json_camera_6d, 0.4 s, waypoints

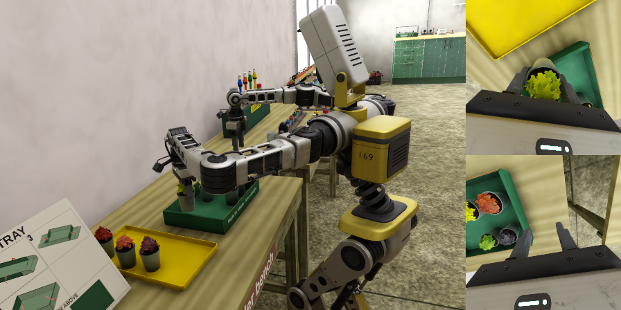R 25 -35 1512, 9 93 35, 41 -35 84, 50. L -150 140 1178, 9 94 34, -41 -27 87, 58. Base. Camera 1454, -9 -93 -35
{"right": {"position": [0.025, -0.035, 1.512], "rotation": [-0.910, -0.067, 0.410, 0.406, -0.353, 0.843], "gripper": 0.050}, "left": {"position": [-0.150, 0.140, 1.178], "rotation": [-0.909, 0.214, -0.357, -0.407, -0.274, 0.872], "gripper": 0.058}, "base": [0.000, 0.000, 0.000]}

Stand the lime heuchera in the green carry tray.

{"right": {"position": [0.025, -0.035, 1.512], "rotation": [-0.910, -0.066, 0.410, 0.406, -0.352, 0.843], "gripper": 0.050}, "left": {"position": [-0.143, 0.101, 1.293], "rotation": [-0.909, 0.216, -0.356, -0.406, -0.279, 0.870], "gripper": 0.056}, "base": [0.000, 0.000, 0.000]}
